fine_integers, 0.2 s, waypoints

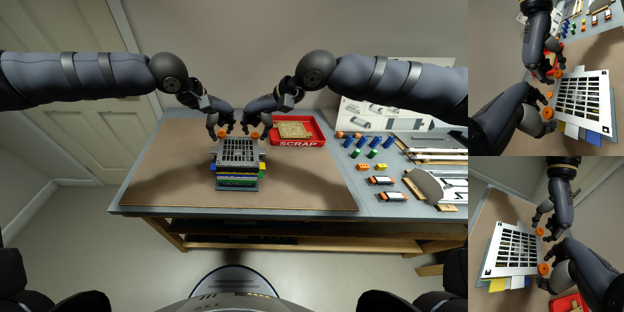R 503 -64 153, 0 0 -100, 52 86 0, 21, tips 14 22 124, 15 73 126, 6 43 74, -10 40 66, -21 39 60. L 507 37 151, 0 0 -100, -62 78 0, 22, tips 15 -21 124, 15 -72 125, 6 -43 74, -10 -40 66, -21 -39 60. Base. Head 0 48. Camera 129 0 466, 67 0 -74, 0 -100 0
50266,-6384,15342,8416,30237,-13,2137,1431,2161,12383,1535,7263,12563,600,4334,7395,-1001,4043,6581,-2129,3900,5957,50681,3709,15093,-10336,29643,54,2169,1530,-2099,12448,1538,-7203,12505,605,-4333,7368,-972,-4039,6575,-2138,-3892,5967,0,0,0,-16,8370

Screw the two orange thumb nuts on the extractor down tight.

50424,-6585,15215,-2591,31310,-6,2169,1443,2152,12385,1510,7275,12559,587,4370,7362,-1006,4020,6511,-2103,3903,5973,50749,3624,15093,-19965,24242,80,2230,1515,-2111,12448,1531,-7223,12499,575,-4316,7357,-973,-4043,6590,-2080,-3864,5978,-3,1,-3,-26,8369
